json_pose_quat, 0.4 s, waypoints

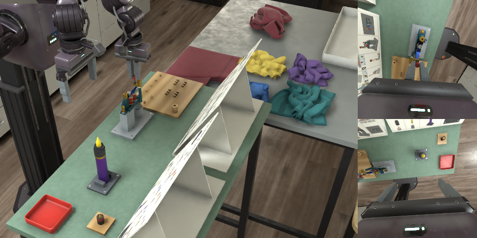R 442 -289 328, 0 0 -100, 0 -100 0, 110. L 438 -5 195, 0 0 -100, -99 -13 0, 11. Base. Camera 1134 -1083 1047, -34 69 -63, 90 44 0
{"right": {"position": [0.442, -0.289, 0.328], "rotation": [0.001, -1.000, 0.000, 0.001], "gripper": 0.110}, "left": {"position": [0.438, -0.005, 0.195], "rotation": [0.001, 0.751, -0.661, -0.002], "gripper": 0.011}, "base": [0.000, 0.000, 0.000]}

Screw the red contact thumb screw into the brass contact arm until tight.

{"right": {"position": [0.441, -0.289, 0.328]}, "left": {"position": [0.437, -0.005, 0.195], "rotation": [0.003, 0.416, -0.909, -0.003], "gripper": 0.008}}
